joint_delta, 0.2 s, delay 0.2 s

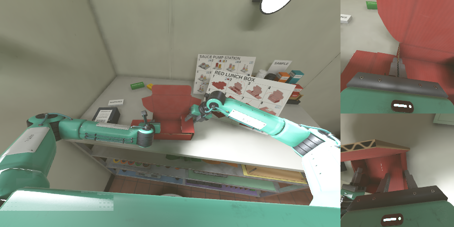R joints 61 42 -70 111 -108 71 -118, 560 -91 79, 17 42 -89, 7 -91 -41, 43. L joints 66 40 -101 124 2 -86 99, 563 136 47, 84 4 -54, 4 -100 -1, 2. Torso joints 688. Base. Head 3 47. Camera 131 4 598, 68 4 -74, 5 -100 0

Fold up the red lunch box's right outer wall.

R531444414543244595631499 L494500492493491517502498 T499 B500500500
